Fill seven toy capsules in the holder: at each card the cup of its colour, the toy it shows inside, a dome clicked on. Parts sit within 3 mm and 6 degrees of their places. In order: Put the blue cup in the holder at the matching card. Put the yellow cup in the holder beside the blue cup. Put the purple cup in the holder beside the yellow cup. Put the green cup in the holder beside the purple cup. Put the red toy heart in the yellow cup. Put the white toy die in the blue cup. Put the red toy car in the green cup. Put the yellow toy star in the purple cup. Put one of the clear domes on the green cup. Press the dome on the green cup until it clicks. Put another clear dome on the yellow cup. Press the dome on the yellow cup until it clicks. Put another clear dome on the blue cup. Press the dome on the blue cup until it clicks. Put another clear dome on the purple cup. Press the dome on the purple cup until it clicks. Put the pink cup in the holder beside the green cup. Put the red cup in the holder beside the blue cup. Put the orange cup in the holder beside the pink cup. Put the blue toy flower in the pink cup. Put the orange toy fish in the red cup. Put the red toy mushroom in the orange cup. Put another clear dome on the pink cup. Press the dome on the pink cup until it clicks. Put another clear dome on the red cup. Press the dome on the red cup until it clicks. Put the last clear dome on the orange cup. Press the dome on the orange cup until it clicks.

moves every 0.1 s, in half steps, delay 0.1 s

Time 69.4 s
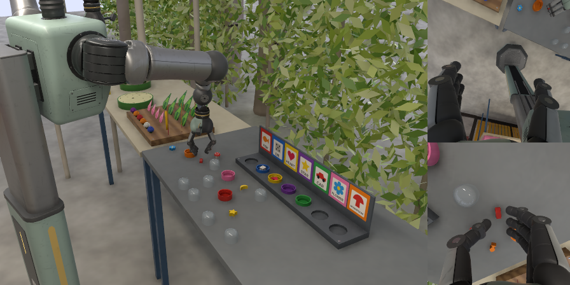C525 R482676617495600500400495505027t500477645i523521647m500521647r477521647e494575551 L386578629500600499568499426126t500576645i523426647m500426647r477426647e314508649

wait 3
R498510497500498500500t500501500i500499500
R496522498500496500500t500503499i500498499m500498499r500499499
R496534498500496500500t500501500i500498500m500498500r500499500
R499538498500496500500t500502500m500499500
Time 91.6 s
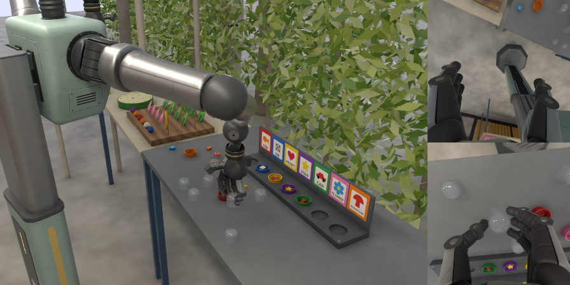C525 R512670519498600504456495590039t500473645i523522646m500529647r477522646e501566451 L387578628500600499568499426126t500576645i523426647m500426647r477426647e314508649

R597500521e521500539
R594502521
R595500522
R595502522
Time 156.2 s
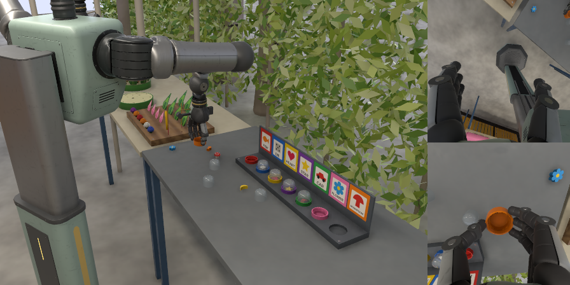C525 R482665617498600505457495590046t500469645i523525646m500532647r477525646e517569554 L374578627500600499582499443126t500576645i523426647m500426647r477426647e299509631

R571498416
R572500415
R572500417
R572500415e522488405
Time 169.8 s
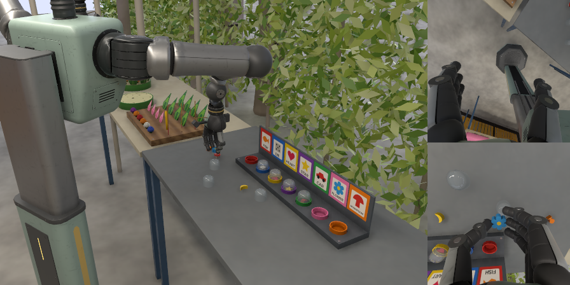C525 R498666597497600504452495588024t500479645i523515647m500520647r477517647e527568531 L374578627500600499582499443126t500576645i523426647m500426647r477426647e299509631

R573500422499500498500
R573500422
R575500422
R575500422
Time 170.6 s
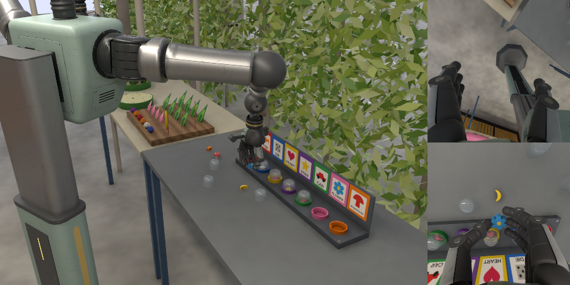C525 R531666564498600504452495588024t500479645i523515647m500520647r477517647e529564494 L374578627500600499582499443126t500576645i523426647m500426647r477426647e299509631

R574500421
R572500424
R571500423
R572500424
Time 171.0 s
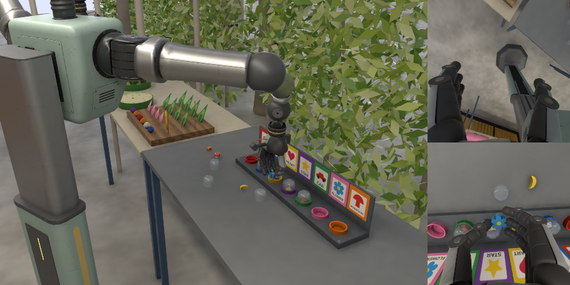C525 R547666547498600505452495588024t500479645i523515647m500520647r477517647e526562482 L374578627500600499582499443126t500576645i523426647m500426647r477426647e299508631

R574500423
R574502423
R571506423
R568512425
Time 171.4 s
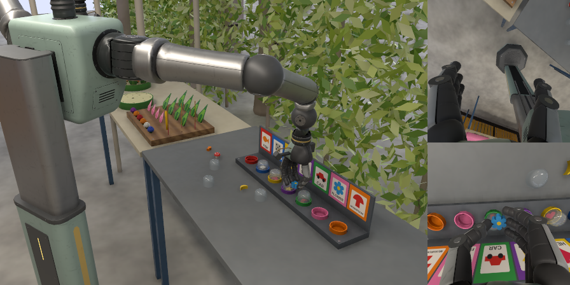C525 R564666530497600505452495588024t500479645i523515647m500520647r477517647e524562476 L374578627500600499582499443126t500576645i523426647m500426647r477426647e299508631

R562522431
R551530446
R531528467
R513522487
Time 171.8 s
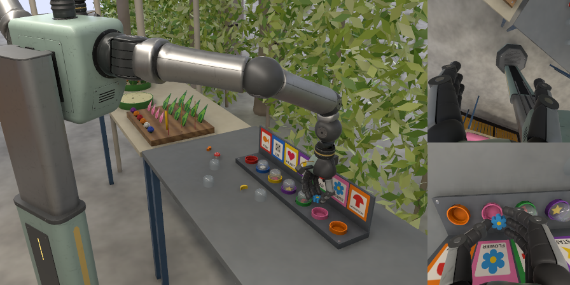C525 R578671515497600505452495588024t500479645i523515647m500520647r477517647e524564478 L374578627500600499582499443126t500576645i523426647m500426647r477426647e299508631

R501514494
hold
hold
hold
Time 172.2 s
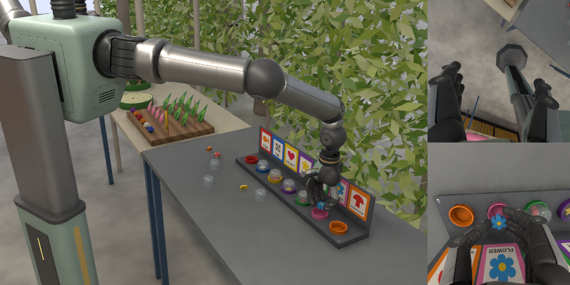C525 R579674513498600505452495588024t500479645i523515647m500520647r477517647e525565479 L374578627500600499582499443126t500576645i523426647m500426647r477426647e299508631

hold
hold
R498498501
hold
hold
R497500499
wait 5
R496510498
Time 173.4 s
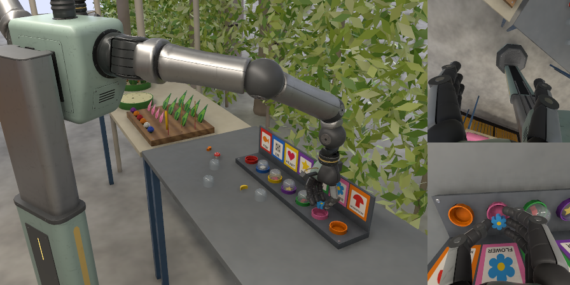C525 R579674514498600505452495588024t500479645i523515647m500520647r477517647e525565479 L374578627500600499582499443126t500576645i523426647m500426647r477426647e299508631

R493520497
R494522499
R497520499t500502500
R499512498t500501500m500499500e503498508
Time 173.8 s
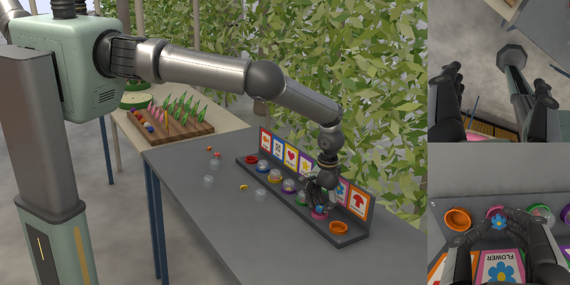C525 R579678514498600504452495588024t500479645i523515647m500520647r477517647e525566480 L374578627500600499582499443126t500576645i523426647m500426647r477426647e299508631

Rt500499500m500501500
Ri500501500r500501500
Rt500499500i500502500m500501500r500502500
Rt500498500m500501500
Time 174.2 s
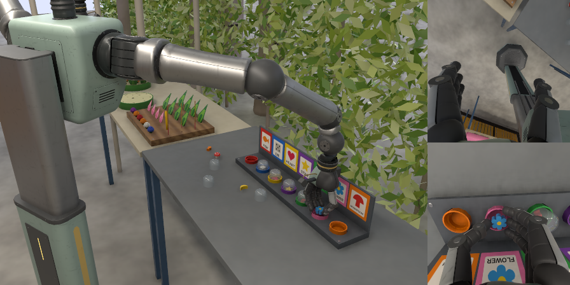C525 R579679514498600504452495588026t500478645i523516647m500522647r477517647e525566481 L374578627500600499582499443126t500576645i523426647m500426647r477426647e299508631

Rt500496500i500504500m500503500r500504500
hold
Rt500495500
hold
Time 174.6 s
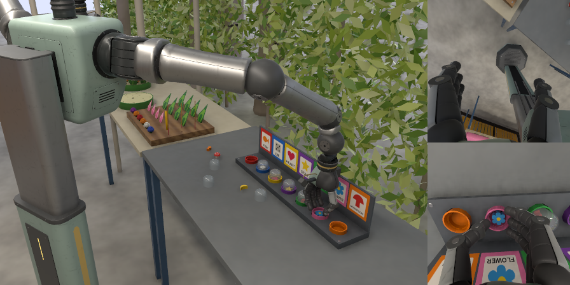C525 R579679514498600504452495588031t500475645i523519647m500524647r477521647e525566481 L374578627500600499582499443126t500576645i523426647m500426647r477426647e299508631

Rt500499500i500503500m500499500r500502500
Rt500502500m500499499
hold
Rm500499499
hold
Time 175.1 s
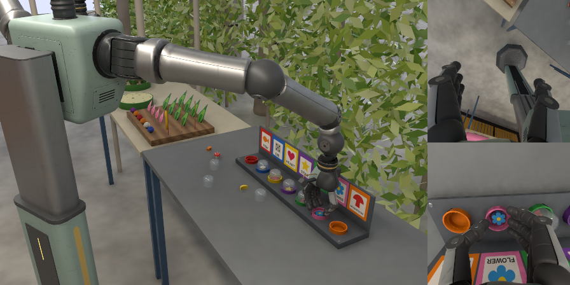C525 R579679514498600505452495588031t500475645i523522647m500523647r477523647e525566481 L374578627500600499582499443126t500576645i523426647m500426647r477426647e299508631

R497496499
R497482499
R496466505
R481452525500496500500
R463446552500492500500
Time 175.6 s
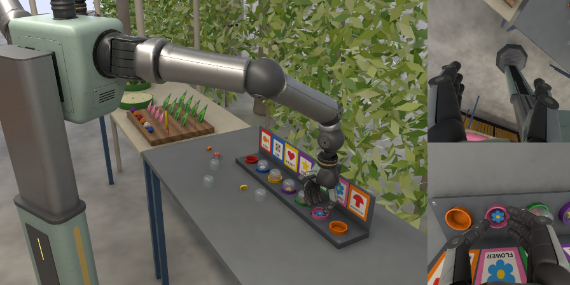C525 R578675514498600505452495588030t500475645i523522647m500523646r477523647e525564479 L374578627500600499582499443126t500576645i523426647m500426647r477426647e299508631

R450458573500490500500
R442476583498488501500
R439490588498488501500
R438496590500488500500
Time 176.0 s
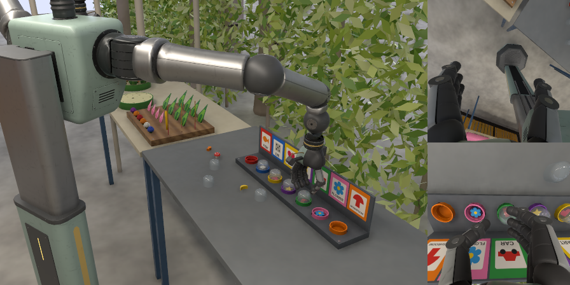C525 R569666528498600504446495584030t500475645i523522647m500523646r477523647e524562478 L374578627500600499582499443126t500576645i523426647m500426647r477426647e299508631

R439500588500488500500
R439500588500488500500e514498549
R437500589501488502500e515494558
R438500590501488502500e512500560
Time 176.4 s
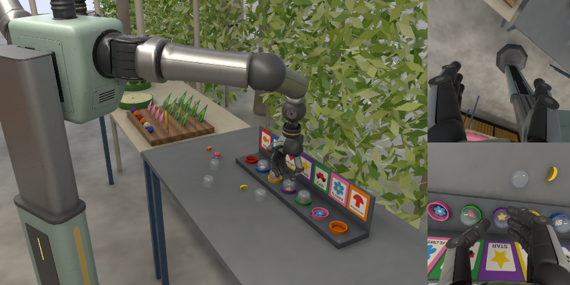C525 R555666548498600503438496578030t500475645i523522647m500523646r477523647e527562487 L374578627500600499582499443126t500576645i523426647m500426647r477426647e299508631

R437502589500488500500
R437502589500488500500
R438500586500488500500
R438500586502488499500
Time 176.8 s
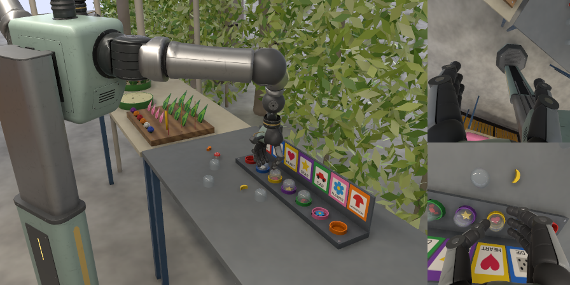C525 R542666568497600503431496572030t500475645i523522647m500523646r477523647e530563501 L374578627500600499582499443126t500576645i523426647m500426647r477426647e299508631

R437500589502488499500e499502583
R437500589500490500500
R438498590500488500500
R439500588500488500500
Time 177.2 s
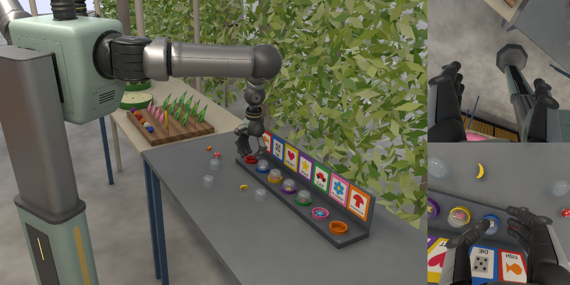C525 R528666588498600502425497566030t500475645i523522647m500523646r477523647e529564519 L374578627500600499582499443126t500576645i523426647m500426647r477426647e299509631

R439500585501488502500
R439500585501488502500
R439500588500488500500
R437502589502488499500e458502594
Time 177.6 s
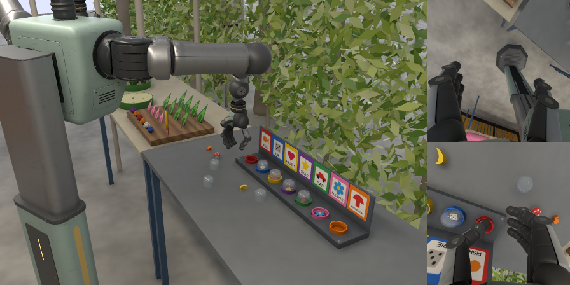C525 R515666607497600502419496559030t500475645i523522647m500523646r477523647e525567539 L374578627500600499582499443126t500576645i523426647m500426647r477426647e299509631

R438502586502488499500
R439502588500488500500
R438510586500488500500
R439518585502488499500
